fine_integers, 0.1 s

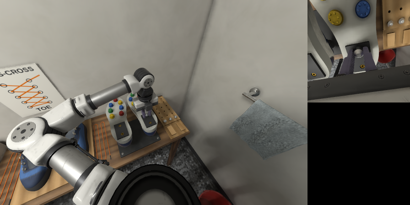R 613 47 174, -1 0 -100, 45 -89 0, 21. Base. Camera 250 1 639, 70 1 -72, 2 -100 0
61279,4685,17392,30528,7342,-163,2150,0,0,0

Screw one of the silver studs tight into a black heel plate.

61369,4784,17392,31404,150,-33,1249,-19,1,-1
